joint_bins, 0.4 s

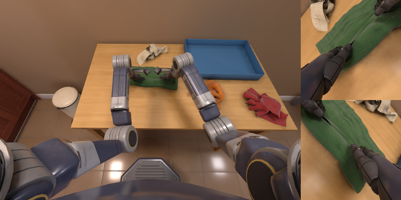R joints 10 37 -34 70 16 -84 12, 545 -114 890, -33 -6 -94, 93 17 -34, 29, tips 55 104 74, 27 144 97, 4 153 102, -18 145 97, -40 123 85. L joints -36 38 39 70 -20 -83 -12, 541 94 890, -33 6 -94, -93 17 34, 29, tips 56 -104 75, 27 -143 97, 4 -153 102, -18 -145 97, -40 -123 85. Torso joints 678. Base. Head 0 60. Camera 102 -1 1522, 50 0 -87, 0 -100 0

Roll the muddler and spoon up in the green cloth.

138 113 119 153 124 119 133 79 128 128 128 128 128 128 128 128 128 128 128 128 128 128 128 109 108 138 159 134 118 129 79 128 128 128 128 128 128 128 128 128 128 128 128 128 128 128 127 128 128 128 128 128
